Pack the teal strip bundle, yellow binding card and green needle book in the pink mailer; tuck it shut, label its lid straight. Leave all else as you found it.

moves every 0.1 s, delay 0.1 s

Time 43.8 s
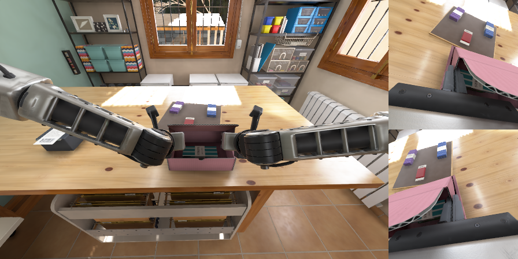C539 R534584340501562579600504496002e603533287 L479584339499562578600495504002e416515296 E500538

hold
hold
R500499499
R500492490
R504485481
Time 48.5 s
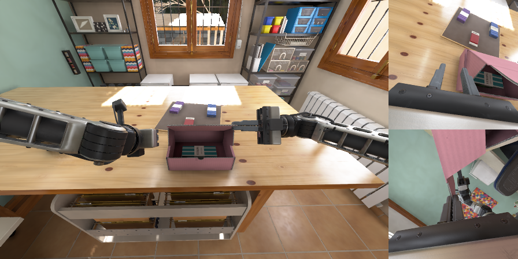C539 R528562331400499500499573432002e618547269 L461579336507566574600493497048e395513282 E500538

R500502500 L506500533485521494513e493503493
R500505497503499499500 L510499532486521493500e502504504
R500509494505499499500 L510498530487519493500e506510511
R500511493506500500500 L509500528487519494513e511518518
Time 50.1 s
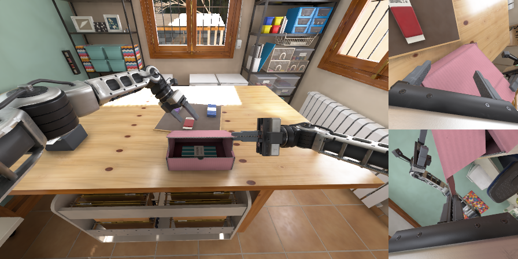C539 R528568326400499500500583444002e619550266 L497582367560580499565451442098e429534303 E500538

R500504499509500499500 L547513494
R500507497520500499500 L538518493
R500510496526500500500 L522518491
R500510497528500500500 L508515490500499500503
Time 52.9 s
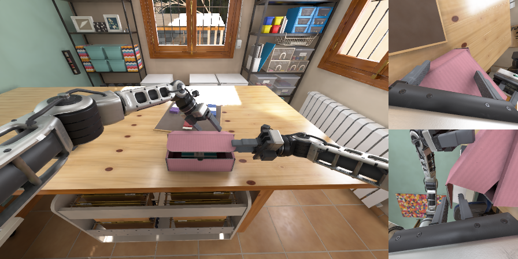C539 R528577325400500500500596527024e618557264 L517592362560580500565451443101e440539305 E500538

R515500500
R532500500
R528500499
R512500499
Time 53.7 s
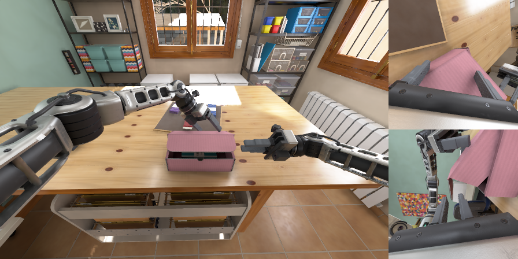C539 R538577324400501500501596528023e620555261 L517592362560580500565451442101e440539305 E500538

R482482496520505484500
R475494496524506481500
R472499497526507479500
R473499497526507479500
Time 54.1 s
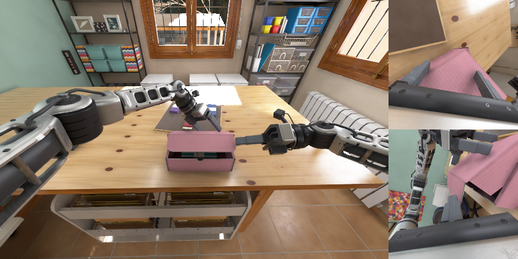C539 R529571323404524512526579555000e623549258 L517591361560580500565451443101e440539305 E500538

R478497498522506483500
R482498499518505486500e499481508
R484499499516504487500e497479511
R486498499514504489500e496478512
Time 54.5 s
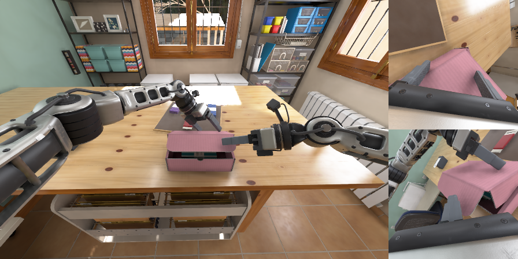C539 R520570322413540530548550572000e623542260 L517591361560580500565451443101e440539305 E500538

R488498499512503490500e496483512
R489498499511502491500e495493511
R489499499511503491500e494503511 Le501495500
R489499499512503491500e493510512 Le501496500
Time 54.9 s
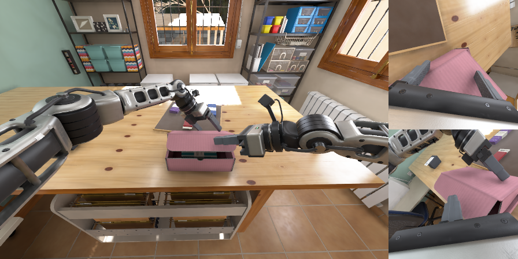C539 R514569321421546541556528578000e621534264 L517591361560580500565451443101e440538305 E500538

R487502501514504490500
R484508502516505488500
R488513503512504491500
R494517503 L500500500
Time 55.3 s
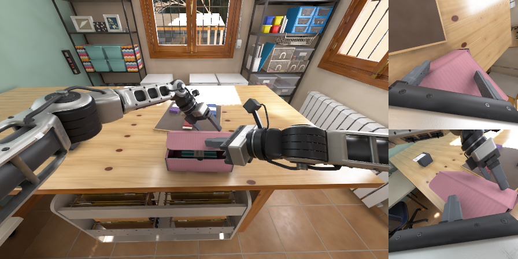C539 R508571321431547555563503577000e617540272 L517591361560580500565451442101e440537305 E500538

R499519504
R499519505500500500500
R499518508
R500517510
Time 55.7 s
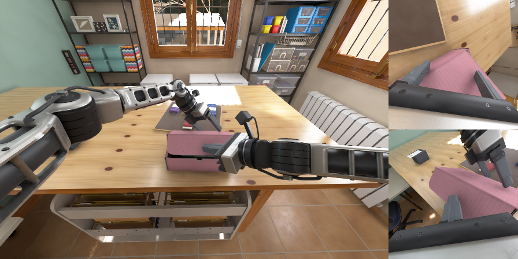C539 R507578323432547556564500577000e614546274 L517591361560580500565451442101e440537305 E500538

R501516511
R502515512
R502512514e497501503
R503509514e497500503
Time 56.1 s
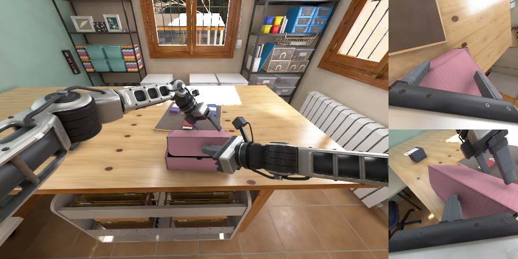C539 R507585327432547556564501577000e613550275 L517591362560580500565451442101e440538305 E500538

R502507511 L501502499
R502508505 L501505498
R502508503 L501508498
R502509502e499511497 L500510498
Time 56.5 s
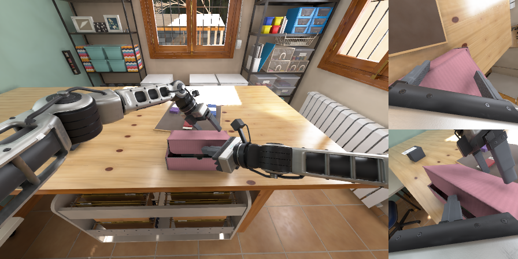C539 R508588330432547556563500577000e612551275 L517592362560580501565452442101e440538305 E500538

R502509502e499513496 L501511497
R501508501e499512496 L501510497
R501504492e502511492 L501508497
R503498481e505513486 L501507497498500500500
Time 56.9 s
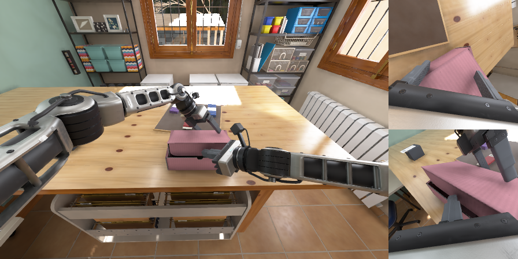C539 R508591329432547556564500577000e612555274 L517594362560580501565452441101e440539305 E500538

R512483482 L501507497
R521468489500500499500 L500508500
R519469497498496493500 L500511500
R510481503495491485500 L500514500
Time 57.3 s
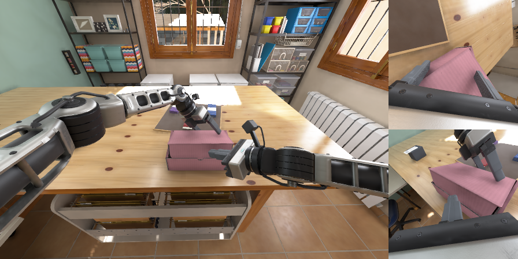C539 R514582323433549556564499577000e617554267 L517595362561579500565451442102e441540305 E500538

R500493507492487479500 L500516500
R493501508490485476500 L499514500500500502495
R490505508490484475500 L498494503499499501500
R490507508490484474500 L495471506499498500460
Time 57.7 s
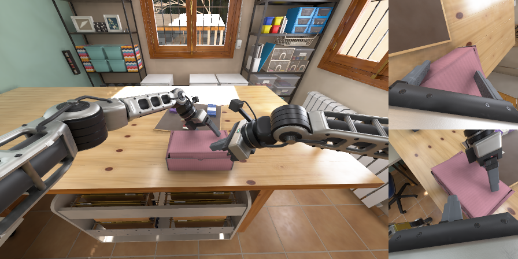C539 R513580325443574537546491588000e613540277 L517598362560580500565451442098e442542305 E500538

R490507508490484473500 L479463510496495496460
R490506508491484473500 L457474512493490492473
R490506509491484474500 L443486514490487489500
R491506509491485475500 L440491512490486488500
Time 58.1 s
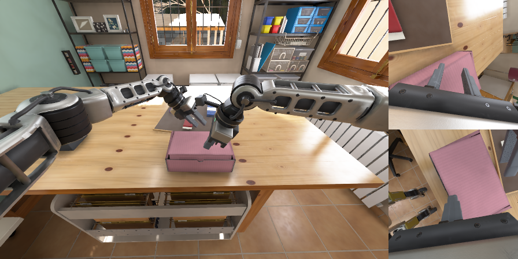C539 R509583329471595514520492598000e595531293 L504586366566575501566442453040e434538304 E500538

R493512508492487478500 L441492510491486488500
R495519506494490483500 L440492507492485488500
R497522504497494490500 L439493506493485488500
R499522502499498496500 L439494505494485488500
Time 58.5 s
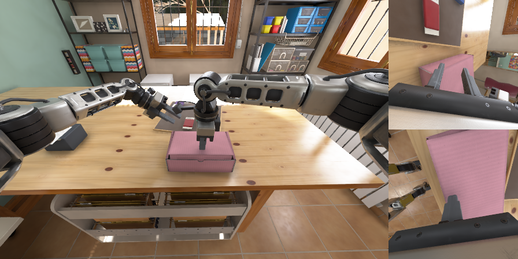C539 R506589332498600500501500600000e574528302 L478583370578562508562425476040e416542299 E500538

R501519500 L439494503495484488500
R501516500 L439496501496484488500
R501510500e500500500 L438498500497484489500
R501503501e500497500 L438498498497484489500
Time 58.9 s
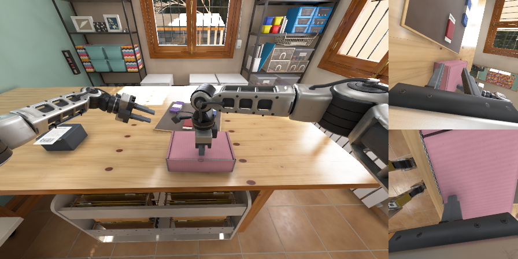C539 R506596332500600500500500600000e572532303 L452581372584548523551414495040e399546289 E500538

R504487503 L438499495498484490500
R510471506 L438501494499483490500
R521468513 L438501491500483491500
R531476520 L438502489500483491500
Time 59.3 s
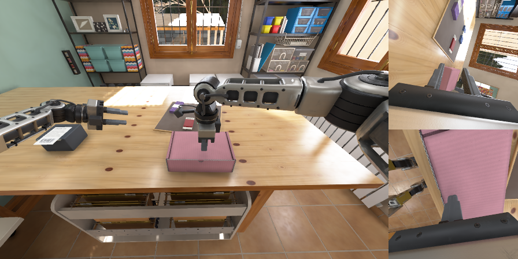C539 R509589334500600500500500600000e573529302 L425581369583536543536407508040e387549276 E500538

R537483524 L439503487500483492500e481501470
R538484524 L439504486501483493500e483498471
R538484523 L439503482502483493500
R538485523 L440504479502483493500
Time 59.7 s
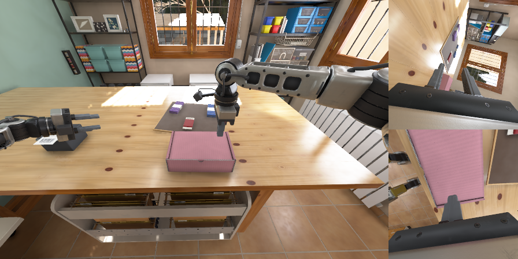C539 R525581344500600500500500600000e581525299 L398582364572527564522404515040e379549263 E500538

R526490516 L441504478502483494500
R510496506 L441504477502484495500
L441504474502484495500
L443503470503483496500
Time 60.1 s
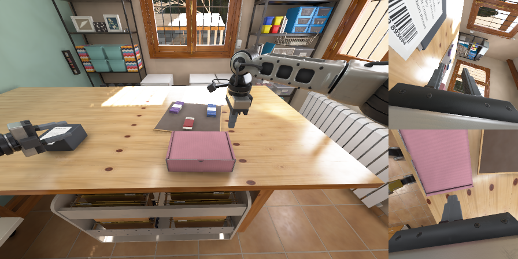C539 R534577349500600500500500600000e584524298 L372583354557519580510402516040e374549251 E500538

L445503468503483497500
L447504468503484497500
L459517476503488497500
L477534487502493498500
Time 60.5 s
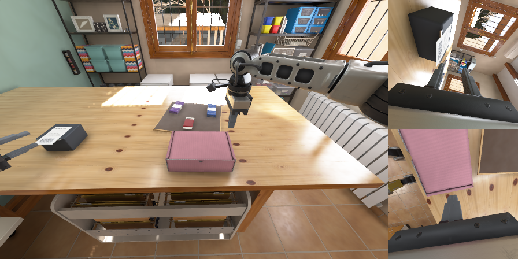C539 R534577349500600500500500600000e584524298 L348585340536513592501401513040e371546241 E500538

L492531496500497499500
L499514500
hold
L501500500
